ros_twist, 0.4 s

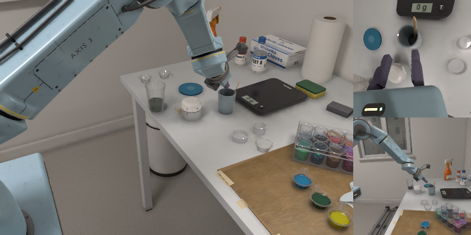R 709 246 886, 57 36 -74, 38 -91 -15, 40. Camera 204 -439 1327, 38 74 -55, 89 -46 -1

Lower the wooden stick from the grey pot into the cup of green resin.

twist: {linear: {x: 0.095, y: -0.042, z: 0.060}, angular: {x: 0.19, y: 0.07, z: 0.20}}
gripper: {position: 0.030}
